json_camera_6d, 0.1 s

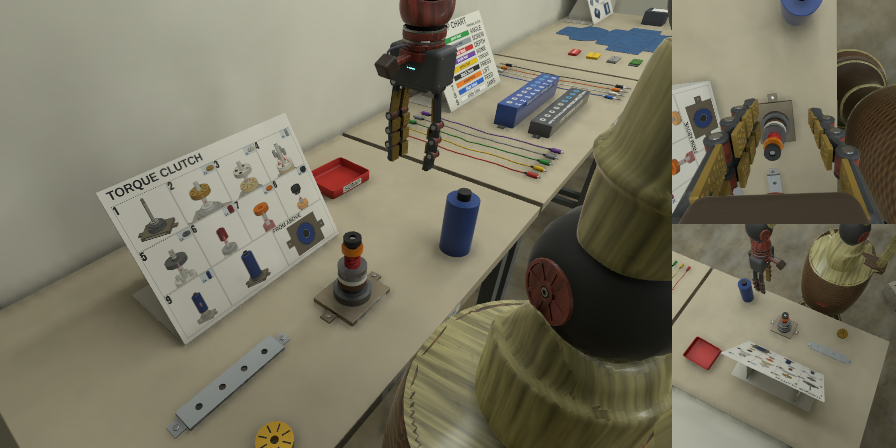R 133 -124 751, 2 79 61, 71 41 -57, 52. Base. Camera 638, -2 -80 -60
{"arm": {"position": [0.133, -0.124, 0.751], "rotation": [0.707, -0.443, 0.552, 0.707, 0.415, -0.572], "gripper": 0.052}, "base": [0.000, 0.000, 0.000]}

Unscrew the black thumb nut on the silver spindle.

{"arm": {"position": [0.105, -0.113, 0.737], "rotation": [0.899, -0.275, 0.342, 0.438, 0.531, -0.725], "gripper": 0.052}, "base": [0.000, 0.000, 0.000]}
